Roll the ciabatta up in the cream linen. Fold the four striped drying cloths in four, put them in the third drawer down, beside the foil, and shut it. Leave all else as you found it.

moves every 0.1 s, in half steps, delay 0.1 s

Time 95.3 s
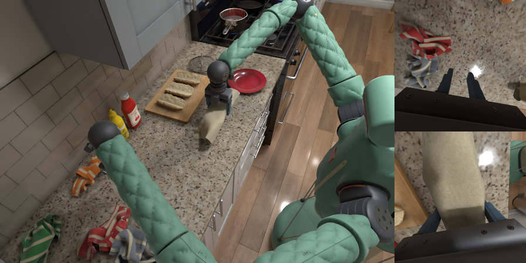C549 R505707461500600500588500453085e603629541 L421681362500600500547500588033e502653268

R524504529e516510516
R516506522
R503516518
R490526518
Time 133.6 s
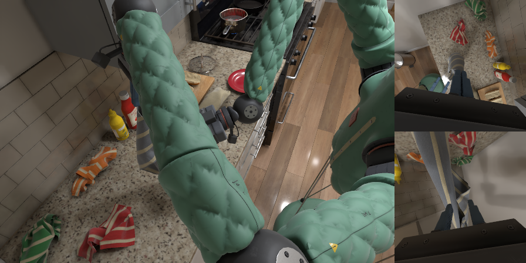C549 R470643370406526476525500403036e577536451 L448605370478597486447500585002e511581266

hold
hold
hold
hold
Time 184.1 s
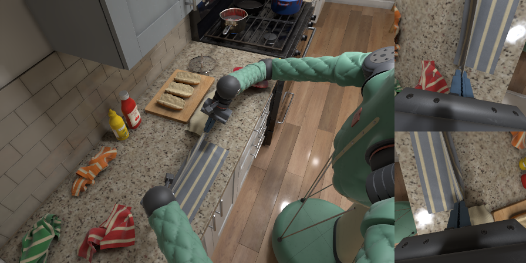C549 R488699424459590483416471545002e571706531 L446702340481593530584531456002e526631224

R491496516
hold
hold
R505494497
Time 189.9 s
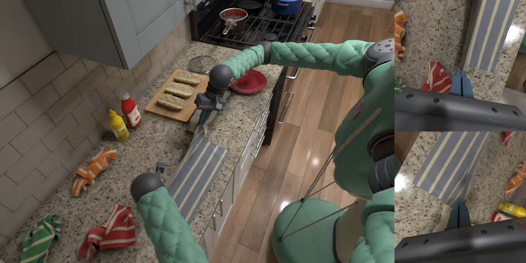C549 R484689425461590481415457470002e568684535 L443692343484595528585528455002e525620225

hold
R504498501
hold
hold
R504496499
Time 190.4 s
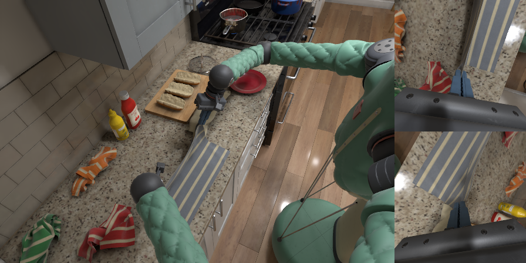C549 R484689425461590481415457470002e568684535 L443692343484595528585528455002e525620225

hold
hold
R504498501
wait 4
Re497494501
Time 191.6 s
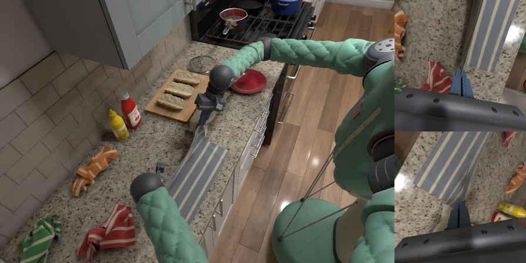C549 R484689425461590482415457470002e567674539 L443692343484595528585528455002e525620225

Re496436518
R504496501500498500500e496438513
Re496438511
Re495436509
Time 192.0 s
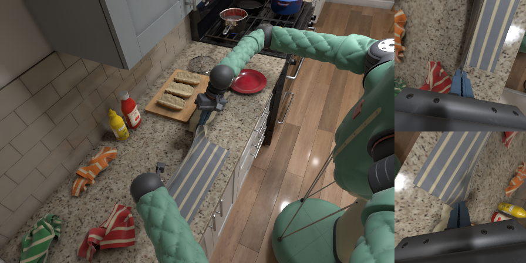C549 R484689425461590481415457470002e567660543 L443692343484595528585528455002e525620225

Re496438507
Re496440505
Re494434500
Re496438501
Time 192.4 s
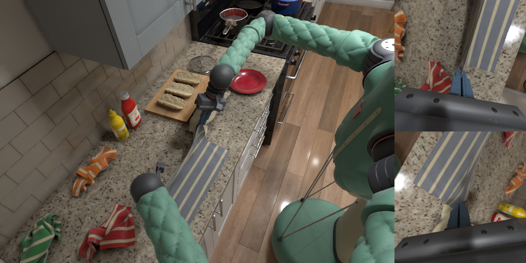C549 R484689425461590481415457470002e567644545 L443692343484595528585528455002e525621225

Re495440496 Le488496511
Re494440494
Re496448494 Le489502509
hold
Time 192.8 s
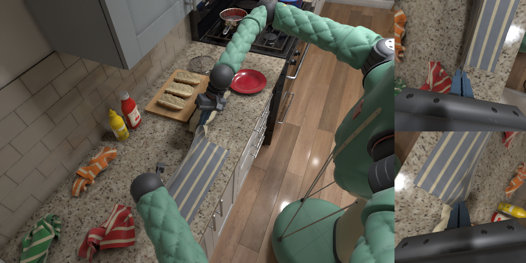C549 R484689425461590481415457470002e568631545 L443691343484595528585528455002e525620225

hold
hold
hold
hold
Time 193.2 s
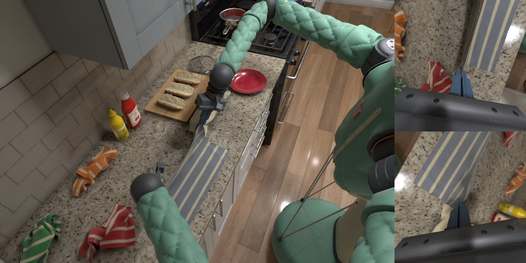C549 R484689425461590481415457470002e568630545 L443692343484595528585528455002e525621225

hold
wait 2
R506502500503496503500 L504498501501500503500
R511508499507492504500 L508502501
R518516497511486506500 L514510496503500505500
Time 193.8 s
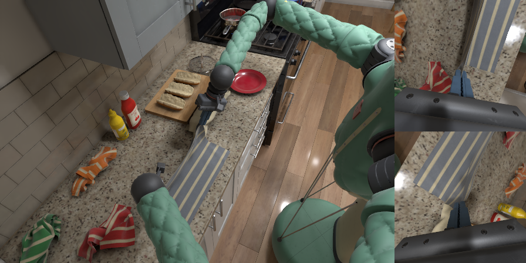C549 R485690425460590482416456466002e567630545 L444692343483594529585529455002e526621224

R521520494513480506500 L516514495504500508500
R526526491515478505500e485500487 L517518493504500508500
R528528490517478505500e483500486 L521520494504500508500
R528530490518476508500e483502486 L521524492505500510500
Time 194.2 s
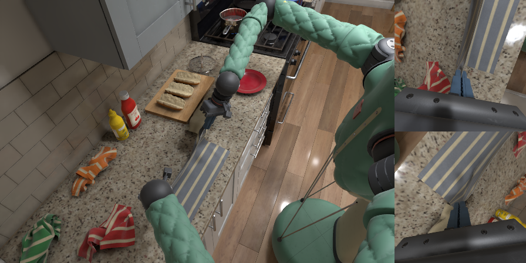C549 R490696423459590486425458449002e566630544 L447697341478592531583535456002e530624220

R526534490518476508500e483506486 L524526491505502510500
R528534490518476508500e483506486 L525528489505500510500
R528534490518478508500e481508481 L525530489505500510500
R531532489517480507500e479506481 L525528489506500513500e519518487
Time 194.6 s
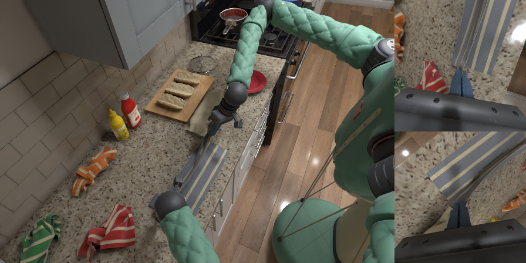C549 R495703420455589491438462431002e563630541 L451704339471589535580542458002e536630215

R531538487517480505500e477510480 L529534488508500515500
R529534488517480505500e477508480 L529532488508500515500
R529536488517482505500e476512478 L529536488506500513500
R522526490513486506500e478508476 L523526493505500510500
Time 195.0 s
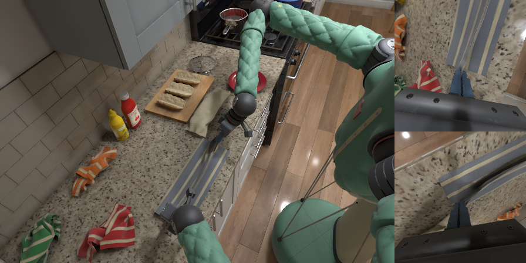C549 R501712417452588496451469418002e559631537 L457712336462584540575553460002e543635210

R516518495509490505500 L516516495504500508500
R509506499 L511506497
R504500501
hold
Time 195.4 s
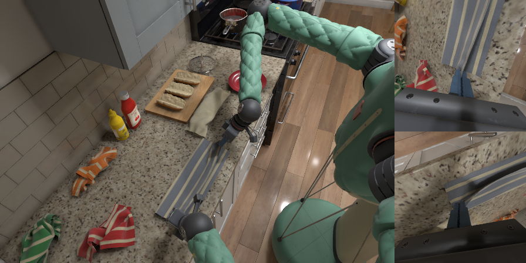C549 R503715417451587497455472415002e557632536 L459715335460582541573556461002e546637208

hold
hold
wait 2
R503496499
hold
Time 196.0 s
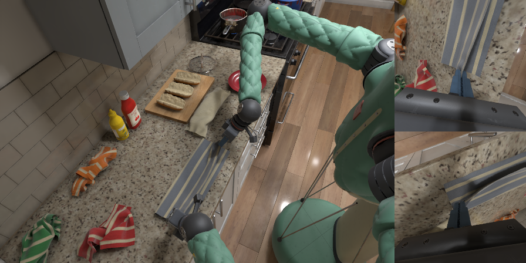C549 R503715416451587497455472415002e557632536 L459715335460582541573556461002e546637208

R502498501
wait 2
R506502500 L504500501
R509506499 L506506500501500503500
R511512497 L509512497
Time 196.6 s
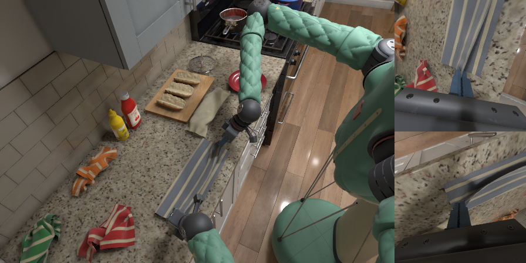C549 R503715416451587497455472415002e557633536 L459715335460582541573556461002e546637208

R516516497503500499500 L510516495501500504500
R518520495 L512518495501500504500
R516520495 L511518497503500505500
R512514495e493512496 L509514499
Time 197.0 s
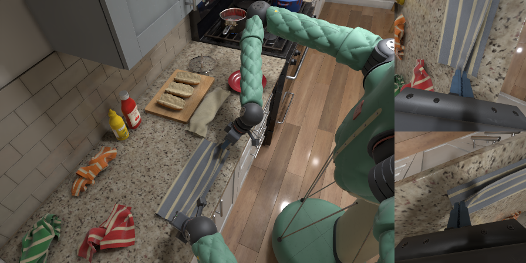C549 R506720415451587498455473415002e556636534 L461719334457580542572558462002e548639207

R509508499e494506494 L507508498
R506504500e495502496
L504498501
hold
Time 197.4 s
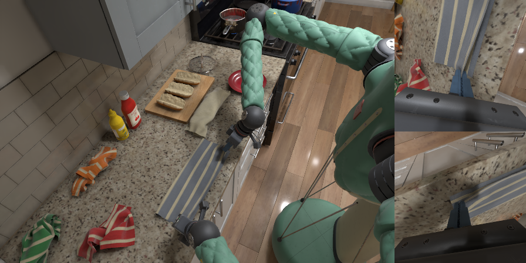C549 R507722414451587498455473415002e555637534 L462721333457580543571559462002e548638207

hold
hold
R504496501500500500518 L502496501500500500518
hold
R502498501
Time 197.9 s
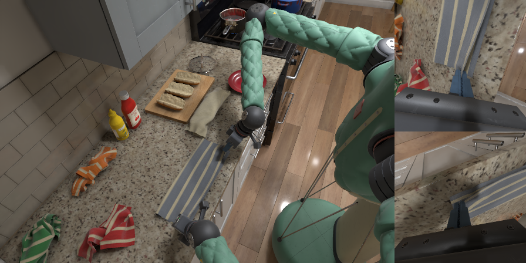C549 R507722414451587498455473415004e555637534 L462721333457580543571559462016e548638207

hold
hold
hold
R512482502 L513484494
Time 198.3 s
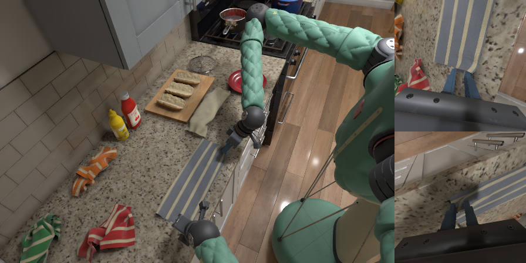C549 R507722414451587498455473415020e555637534 L462721333457580543571559462020e548638207

R521466500500498500500 L521468486
R526454504500496500500 L522458484501496498500
R525450512503492497500e515456513 L519456487499490496500
R520450521506484494500 L511458497499482491500
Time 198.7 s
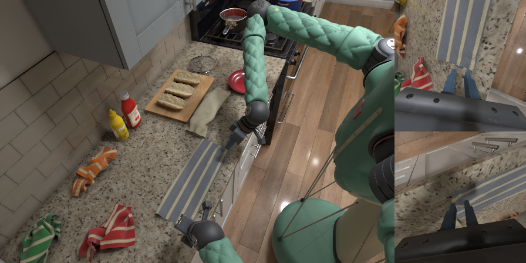C549 R512713415452588497457474413020e558630536 L466714330457580541574558465020e555640204

R514458528509478492500 L506464508498476487500
R512462535509474492500 L503468516499472483500
R513466538507474490500 L504470520499470483500
R512468540507476490500e538458525 L505472525499472483500
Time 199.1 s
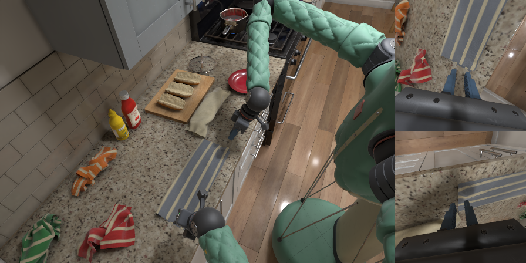C549 R514705422459591495473482405020e566620543 L466707332459586532586548481020e550637207

R512470540509476492500e537460522 L507474525499472485500
R512472542509474492500e539468523 L507476530499472485500
R510474547509474490500 L508478534499472483500
R511474552509474490500 L507482536499472483500
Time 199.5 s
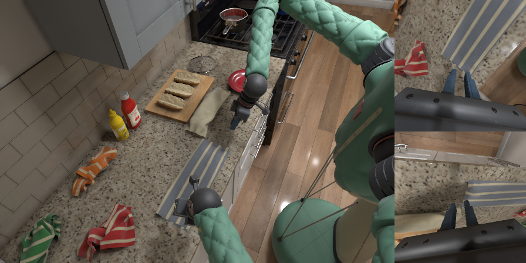C549 R516699431466594494490490401020e576612549 L467703338464591523593537499020e539632213

R513476552509474490500 L507484536499472483500
R511478552509476490500e539482521 L507486536499474485500
R510480554509476490500e538484519 L507488536499474485500
R512478554509476492500e543486522 L508492534499472485500
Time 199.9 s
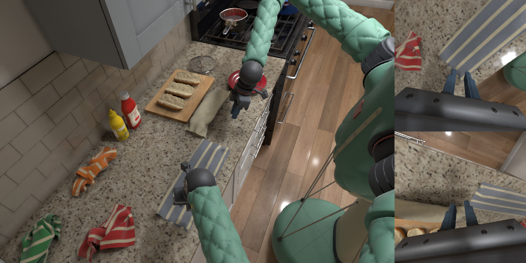C549 R518695443474596494509497400020e587608554 L468700346472595515595525519020e528627221

R515478557509474492500 L510494535499472485500
R517480558507472492500 L508496534500472487500
R516478562507470492500 L505498535499472489500e451478547
R517478564506470494500 L508500534499472489500
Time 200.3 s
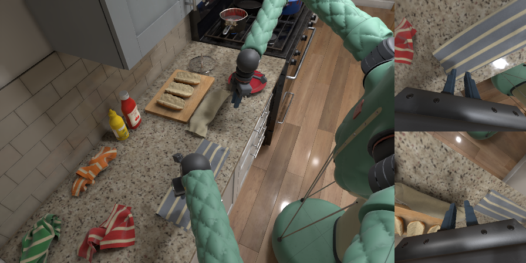C549 R521691456481598495530501405020e599606560 L469700354479597509591516539020e519623230

R518480567504468493500 L507498536499472489500
R519480571504468493500e559510525 L507500536499472491500
R519480573506468494500e558506523 L507502536499474491500
R520480576506468494500e557508520 L509504537499474491500
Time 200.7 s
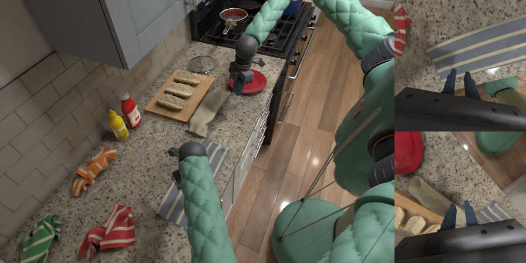C549 R525687471487599495552502415020e614608566 L471701361485599505582510557020e511620239

R523482579504468493500e560514521 L509504538499472491500
R522482583504470493500e557516518 L506506540501472492500
R523484585506470494500e554518515 L508508540501472490500
R523486585506468494500e552518515 L508510540499472489500
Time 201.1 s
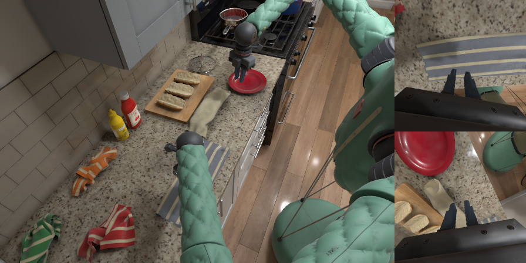C549 R529683489493600496571502429020e629611571 L472703370491600502568505573020e504619249

R523486587506468494500e549516511 L508512540499474491500
R523486587506470494500e547518511 L507514538501474492500
R522486581504474493500e540514506 L507514536501476492500
R517488564504478495500 L505510529500480494500
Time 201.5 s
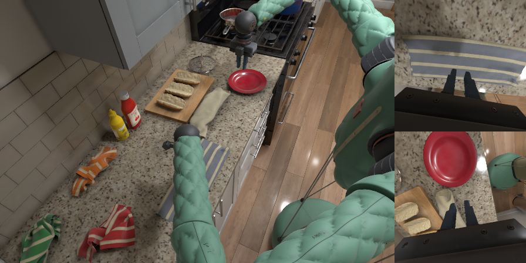C549 R534681508499600498585500447020e643615574 L473706379498600500552501585020e497619258

R512492542503484497500 L505508518499486496500
R507494519
hold
L501498496
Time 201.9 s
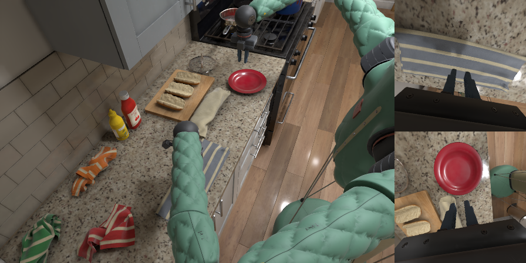C549 R535680514501600499588499453020e646616574 L474708382500600499547501588020e496619261

hold
hold
hold
R501498496 L501498496
L502498494
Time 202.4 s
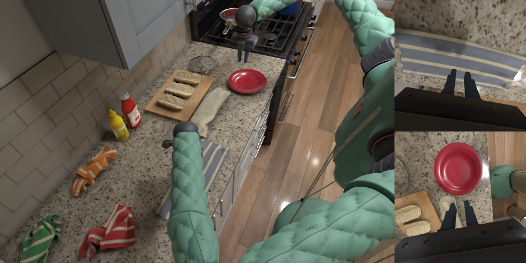C549 R535680514501600500588499453020e646616574 L474708382500600499547501588020e495619261

R499496496
L501498496
R501496496
hold
L503502497500500500540e494496513
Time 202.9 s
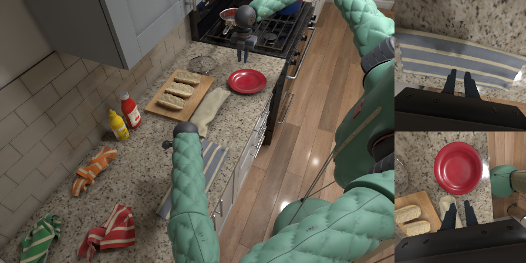C549 R535680514501600500588499453020e646616574 L474708381500600499547500588020e496620261

L503510497500500500540e493504508
L503518497500500500540e492510512
L505530497502500501521
L505536497
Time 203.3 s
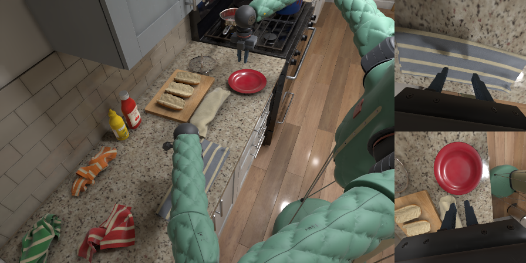C549 R535680514501600500588499453020e646616574 L474711381500600499547501588060e495620262

L505540497
L505540497
L507540498
L507532498
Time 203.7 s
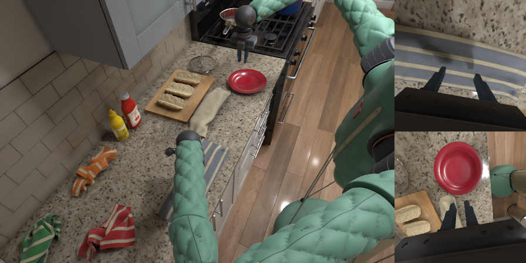C549 R535680514501600500588499453020e646616574 L475720381500600500547500588066e494625263

L505522497
L503512497
hold
hold
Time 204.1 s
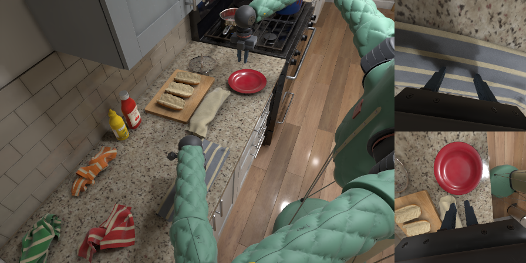C549 R535680514501600500588499453020e646616574 L476725381500600500547500588066e494627263

hold
L503500499
L501502498
L501504498
L501504498
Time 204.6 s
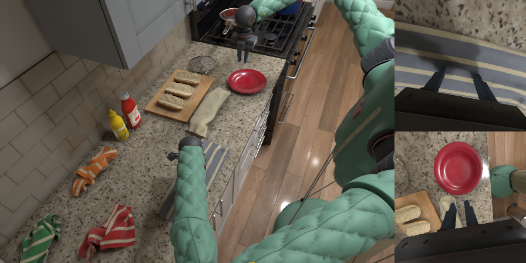C549 R535680514501600500588499453020e646616574 L475726381500600500547500588066e494627263

L503504497
L503504497
hold
hold
L501504498500498500493
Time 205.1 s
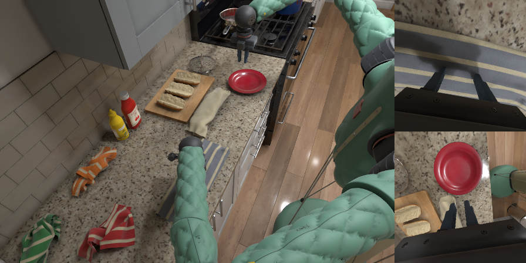C549 R535680514500600500588499453020e646616574 L476726381500600500547500588066e493628263

hold
hold
L501504496500500500493
hold
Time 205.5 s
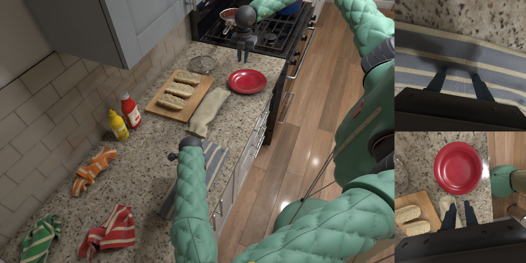C549 R535680514501600500588499453020e646616574 L475726381500600500546500589053e493628263

L503504497500500500493
hold
L501504496500500500493
hold
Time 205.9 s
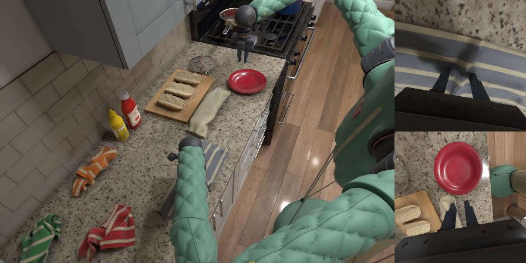C549 R535680514501600500588499453020e646616574 L476726381500600500546500589039e493628263

L501504496500500500493
hold
L503504497500500500493
hold
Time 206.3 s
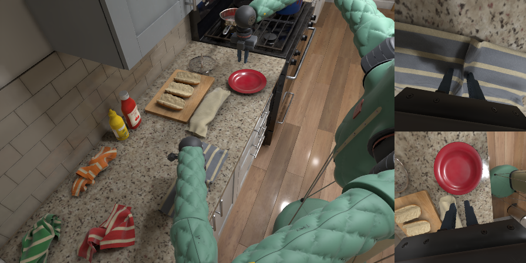C549 R535680514501600500588499453020e646616574 L476726381500600500546500589026e493628263

L501504496500500500493
hold
L501504496500500500493
hold
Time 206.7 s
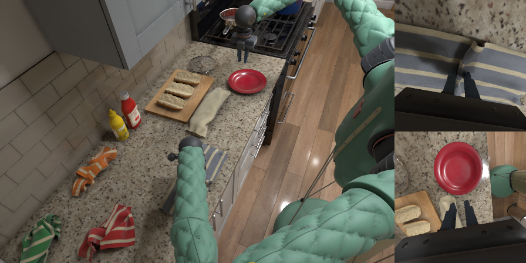C549 R535680514501600500588499453020e646616574 L476726381500600500547500589013e494628263

L501504496500500500495
hold
L501504496500500500497
hold
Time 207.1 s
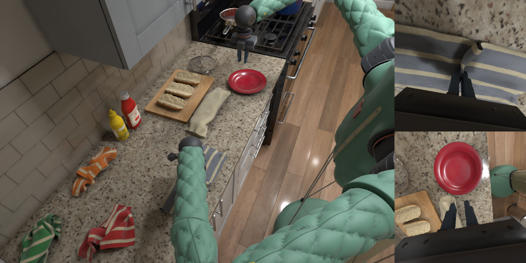C549 R535680514501600500588499453020e646616574 L476726381500600500547500588003e494628263

hold
hold
L501504496500500500497
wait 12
L501496496
L501488496
L503472497
L503460497
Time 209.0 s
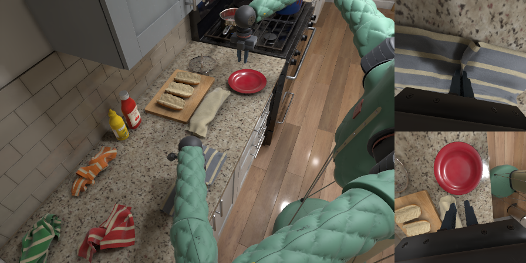C549 R535680514501600500588499453020e646616574 L475725381500600500547500588003e494627262

L503452497e500480506
L503452499
L503452499
L501452498
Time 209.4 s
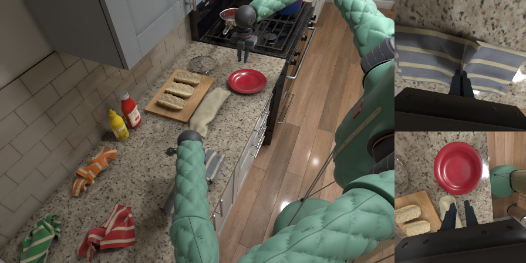C549 R535680514500600500588499453020e646616574 L476715381500600500547500588003e495622261

L499452497
L501452498
L503452497e500478506
L503452499
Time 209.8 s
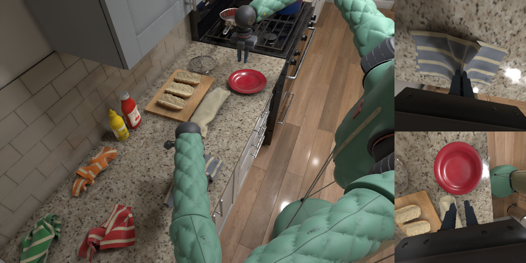C549 R535680514501600500588499453020e646616574 L476705381500600500547500588003e497618259

L503450499498502499500
L503450499498504499500
L502446501500504500500
L502442501500504500500
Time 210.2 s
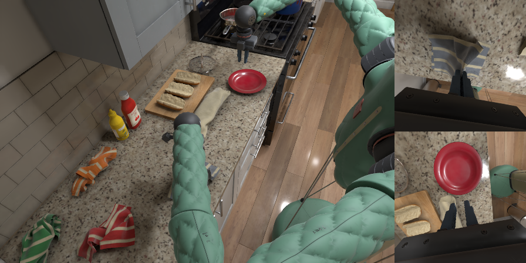C549 R535680514501600500588499453020e646616574 L476693381500600499548501587003e498614259

L503440503500504500500e499478508
L505440504500504500500e500472515
L506444506500504500500
L506446508500504500500
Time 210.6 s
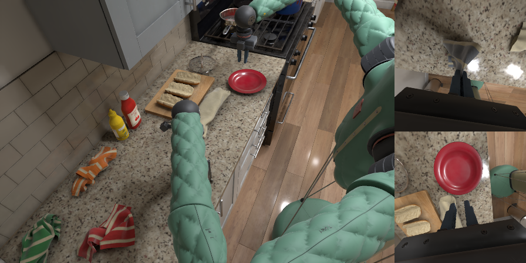C549 R535680514501600500588499453020e646616574 L476682382500600499551501586003e499608259

L504456508500504500500
L506466508502506501500
L506476508500508500500
L505484510500512500500
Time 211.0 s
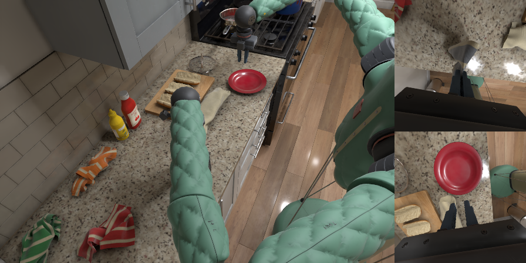C549 R535680514501600500588499453020e646616574 L477673385500600500554501584003e499605261

L508492515500518500500
L511494518500522500500e485496527
L512494523500522500500e484496531
L510494526503524499500e483498532
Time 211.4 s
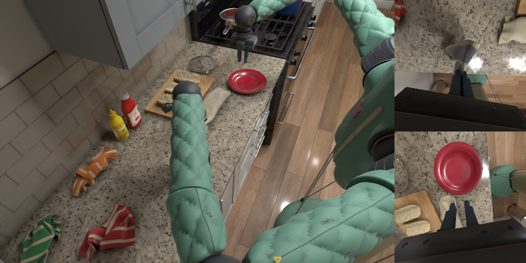C549 R535680514501600500588499453020e646616574 L479672389500600499565501576003e497604265

L512496529503524499500
L515496532500524500500
L516496535500522500500
L516496537500522500500
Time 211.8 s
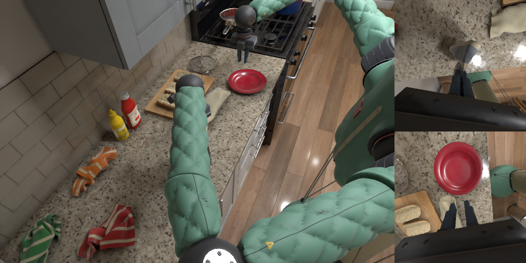C549 R535680514501600500588499453020e646616574 L481671396500600499578500563003e494603272

L515496538500524500500
L515496538502524501500
L516496541502524501500e482496549
L517496539500522500500
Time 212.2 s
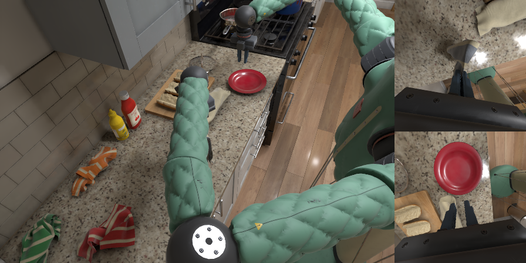C549 R535680514501600500588499453020e646616574 L484671405500600500587500548003e490602281

L516494541500524500500
L516496541502524501500
L515498538502522501500
L516498535500522500500
